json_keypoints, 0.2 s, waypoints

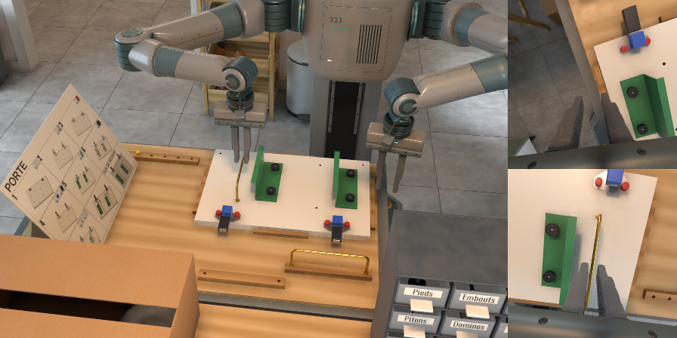R 476 -280 908, 0 0 -100, 0 -100 0, 15. L 565 100 930, 0 0 -100, -18 -98 0, 30. Base. Camera 1725 -68 1935, -76 -11 -65, -13 99 -1
{"right": {"points": [476.0, -279.3, 1027.9, 475.7, -262.4, 907.8, 475.6, -297.4, 908.0]}, "left": {"points": [564.8, 99.8, 1050.0, 560.2, 75.1, 930.0, 569.0, 124.6, 930.0]}, "base": [0.0, 0.0, 0.000]}

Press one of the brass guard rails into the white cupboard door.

{"right": {"points": [476.1, -279.3, 1025.4, 475.7, -262.4, 905.4, 475.6, -297.4, 905.5]}, "left": {"points": [564.8, 99.8, 1049.8, 560.1, 75.1, 929.8, 569.0, 124.5, 929.8]}, "base": [0.0, -0.2, 0.000]}
